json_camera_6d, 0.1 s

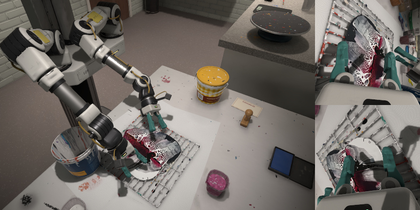R -75 212 742, 52 75 41, -76 63 -17, 55. L 3 87 855, 36 92 -17, -53 4 -85, 72. Camera 724, 0 -72 -70
{"right": {"position": [-0.075, 0.212, 0.742], "rotation": [0.386, 0.221, -0.896, -0.760, 0.626, -0.173], "gripper": 0.055}, "left": {"position": [0.003, 0.087, 0.855], "rotation": [0.770, -0.397, -0.499, -0.527, 0.045, -0.849], "gripper": 0.072}}

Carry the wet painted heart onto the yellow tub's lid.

{"right": {"position": [-0.074, 0.222, 0.752], "rotation": [0.385, 0.221, -0.896, -0.760, 0.626, -0.173], "gripper": 0.055}, "left": {"position": [0.003, 0.100, 0.866], "rotation": [0.771, -0.397, -0.499, -0.527, 0.044, -0.849], "gripper": 0.072}}
